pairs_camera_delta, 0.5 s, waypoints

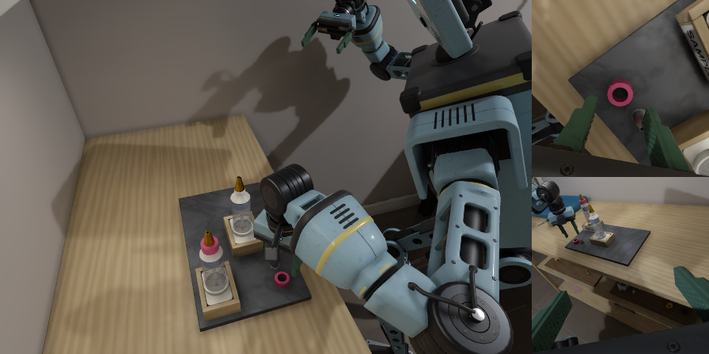R 171 -403 1030, -52 80 -29, -81 -35 47, 110. L 36 182 707, 0 78 63, -86 -32 40, 49. Camera 662, -1 -78 -63

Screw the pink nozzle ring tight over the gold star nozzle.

R: position x=+0 y=+0 z=+0 | L: position x=-1 y=+28 z=+20 rotation rx=-0.1 ry=+0.4 rz=+0.3
